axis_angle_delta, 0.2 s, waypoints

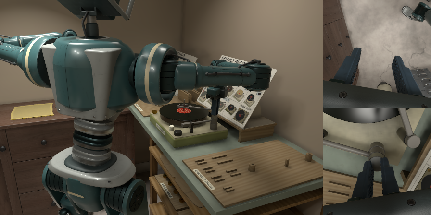R 487 -306 141, 0 0 -100, 97 -26 0, 13. L 309 330 252, 0 0 -100, -92 -39 0, 50. Base. Camera -667 -520 583, 87 36 -35, 39 -92 1

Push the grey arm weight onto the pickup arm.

right position: 0.0 0.0 -0.5; rotation: -0.32 0.94 0.14 0.1
left position: 0.0 0.0 0.0
base: 0.0 0.0 0.0
